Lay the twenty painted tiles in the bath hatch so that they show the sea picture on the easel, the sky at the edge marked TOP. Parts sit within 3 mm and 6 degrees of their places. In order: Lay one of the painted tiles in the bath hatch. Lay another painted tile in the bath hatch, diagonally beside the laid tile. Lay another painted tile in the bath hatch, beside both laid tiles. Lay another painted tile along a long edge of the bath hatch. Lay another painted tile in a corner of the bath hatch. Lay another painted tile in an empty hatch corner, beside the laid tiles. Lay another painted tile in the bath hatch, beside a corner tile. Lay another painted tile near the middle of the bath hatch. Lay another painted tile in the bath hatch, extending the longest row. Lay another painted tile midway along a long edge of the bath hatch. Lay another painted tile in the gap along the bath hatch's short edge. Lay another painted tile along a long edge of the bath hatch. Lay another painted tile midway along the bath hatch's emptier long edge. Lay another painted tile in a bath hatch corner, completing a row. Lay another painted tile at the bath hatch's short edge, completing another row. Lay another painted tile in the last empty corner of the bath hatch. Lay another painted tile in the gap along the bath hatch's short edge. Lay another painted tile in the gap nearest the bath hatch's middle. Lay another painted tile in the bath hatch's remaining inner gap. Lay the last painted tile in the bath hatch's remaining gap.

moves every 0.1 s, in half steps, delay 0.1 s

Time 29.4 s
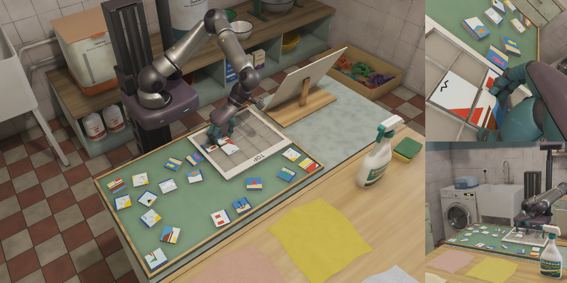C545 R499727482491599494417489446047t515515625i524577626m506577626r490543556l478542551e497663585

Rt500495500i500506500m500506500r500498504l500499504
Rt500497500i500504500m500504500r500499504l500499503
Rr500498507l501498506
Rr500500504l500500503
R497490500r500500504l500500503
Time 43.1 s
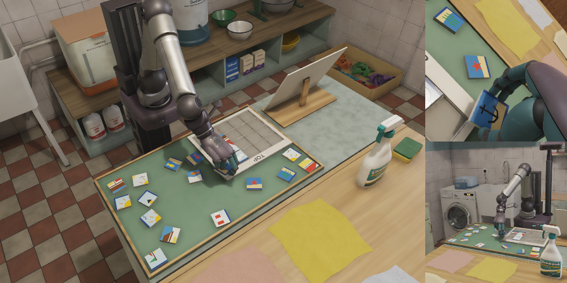C545 R498719442503600498568496427045t515516624i524576626m506576625r490543556l478542551e449622533

R477500553499558502500
R478498551499556502500e515496577
R480498550499554502500e517500573
R478498549499556502500e521504571
R476498552499560502500e529510577
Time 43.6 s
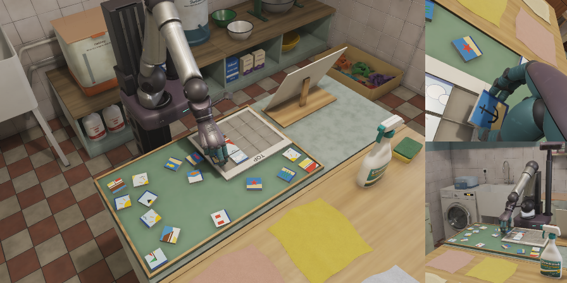C545 R494719453502600497532496405045t515516624i524576626m506576625r490543556l478542551e451621549

R472498557497566500500e532514580
R471498561497574500500t500518497r500501500e542520587
R465498572496586502500
R463498582498596503500
R459498590498604503500
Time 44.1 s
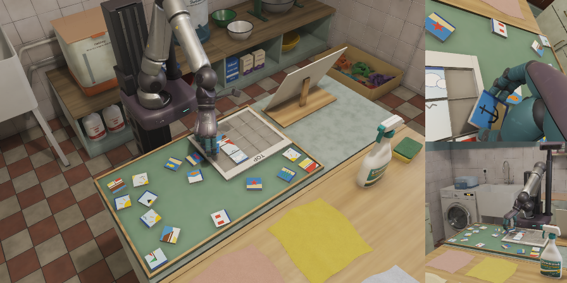C545 R488719466500600496481496402045t514516624i524576626m506576625r490543556l478542551e460626568

R460502592499604502500
R463514585499594502500
R468524571499580502500
R478530551500558503500
R485528533502540501500
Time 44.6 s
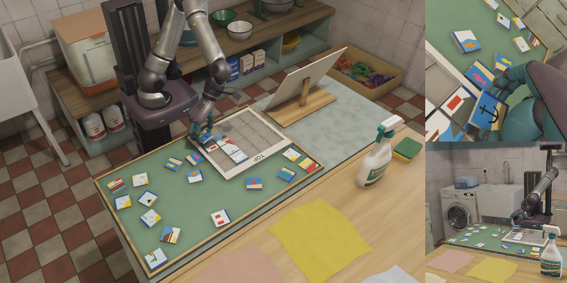C545 R481721482497600495428494431045t514516624i524576626m506576625r490543556l478542551e471635580

hold
R494508508502510501500
hold
hold
hold
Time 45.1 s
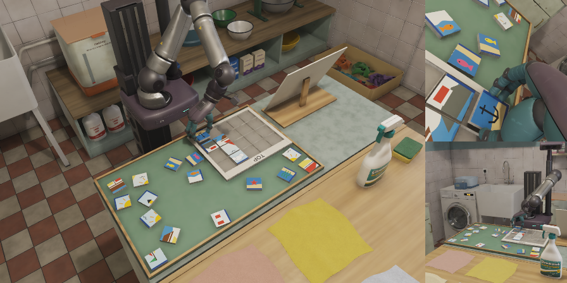C545 R479725486495600496417494445045t514516624i524576626m506576625r490543556l478542551e477639582

hold
hold
R498500499
hold
hold
R498500499
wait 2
R498504499
R500510497
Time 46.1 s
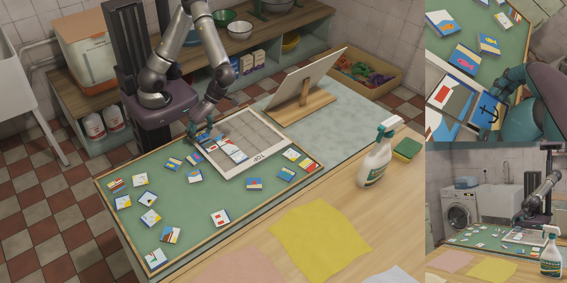C545 R479725486495600497417494445045t514516624i524576626m506576625r490543556l478542551e477640581

R500512497
R498512499t501514498i499493499m500493498
Rt500505500i500498500m500498500e499498494
Rt500499500i500501500m500501500
Rt500497500i500503500m500503500
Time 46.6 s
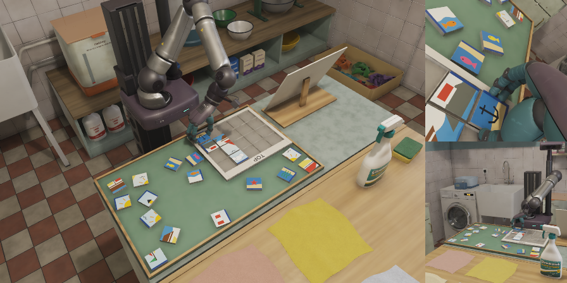C545 R480727485495600497417494445047t514515625i524577626m506577626r490543556l478542551e478640581

Rt500495500i500505500m500505500
Rt501495500i500506500m500506500r500498503l500499503
Rt501497500i500504500m500504500r500499503
Rr500498506l501498506
Rr500499503l501499503
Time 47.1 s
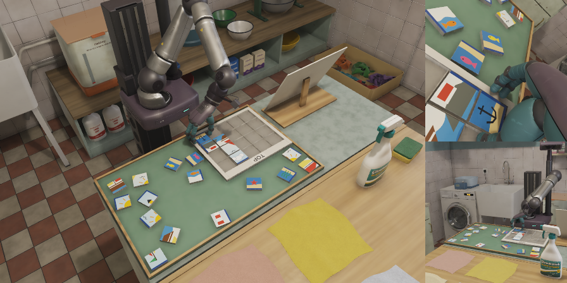C545 R480727485495600497417494445058t515510624i524583626m506583626r490542559l478540554e478640580

R497490500r500500502
R498480499t500501500r500500502l500500502
R495468494500504500500
R488462483501510498500r500500502
R470464460501522498500r500500502l500500502
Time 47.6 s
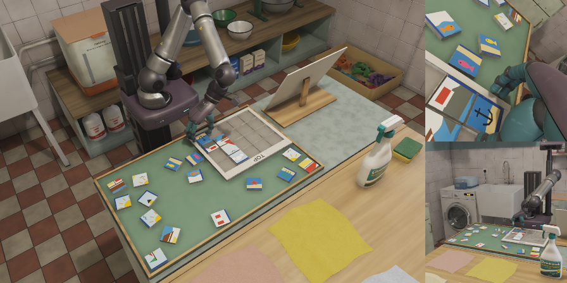C545 R479724485495600497416494446057t515511624i524583626m506583626r490541563l478539557e477639581

R451470432501534498500r500500502
R431480402501548498500
R418488380501560498500r500499501l501500501
R408492367500566497500r500499501
R404496362500568497500
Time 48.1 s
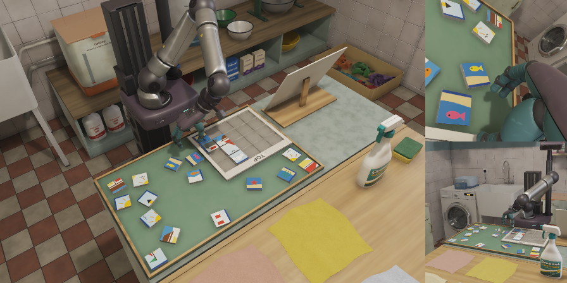C545 R466719465495600499402495478057t515511624i524583626m506583626r490540566l479539559e488642558

R402498362498570499500
R402502362498570499500
R399506362500570497500
R401512366500568497500
R409522378498562496500
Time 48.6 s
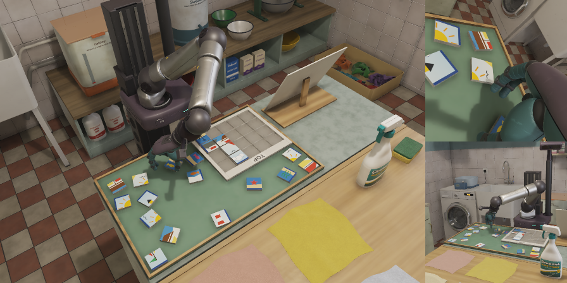C545 R447719436497600501404496528057t515511624i524583626m506583626r490540566l479539560e492655516

R422530398497554498500
R443532426498538499500
R461528452498526499500
R479520474
hold
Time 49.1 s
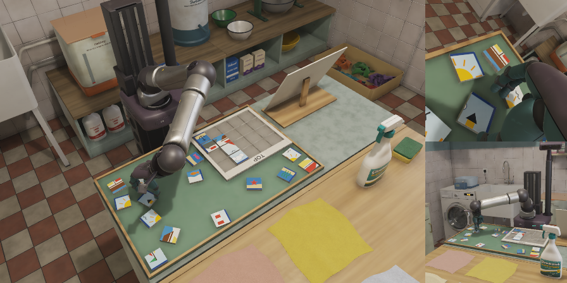C545 R436725420498600501416497554057t515511624i524583626m506583626r490540566l479539560e482666493

hold
hold
hold
R500512503
R500526503
R500530503
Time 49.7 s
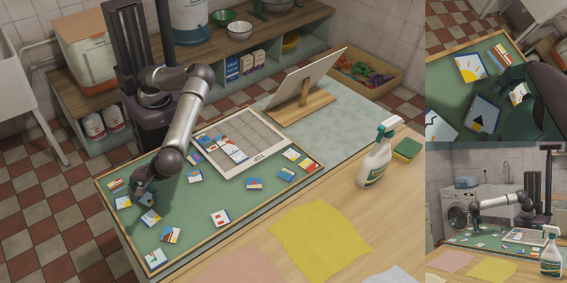C545 R435727420498600501416498554057t515511624i524583626m506583626r490540566l479539560e482667492

R499524502t500506500i500495500m500494500
R499514502t500512500i500489500m500488500
Ri500489500m500488500
Rt500503499i500499499m500499499
Rt501510498i500499499m500499498r500500498l500500498
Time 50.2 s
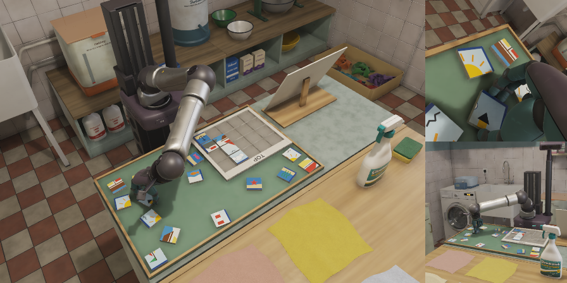C545 R435730420498600501416498554046t515514625i524576626m506576626r490540566l479539560e483668492

Rt501517497i499496499m500496498r500500497
R499500502t501518497i499494499m500493498l501500497
R498490503t501518497i499492499m500491498r500500497
R498480503502498501500i499491499r500500497l501501497
R502468504500494500500
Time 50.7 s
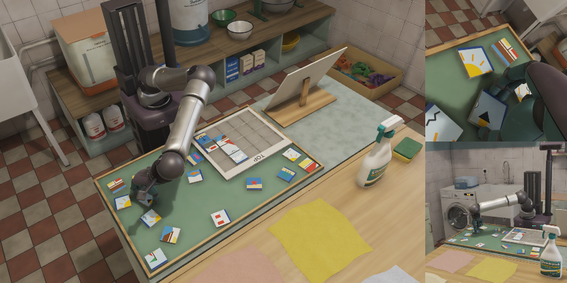C545 R436730420498600501416498554045t515517624i523577625m506577625r490540562l479539557e483668492

R511460506500486500500r500500497l500500498
R525458514500468500500l500500498
R543458523502448501500r500501497l500500498
R563462533502426501500
R578468539500408503500r500501498l500501498e545436632
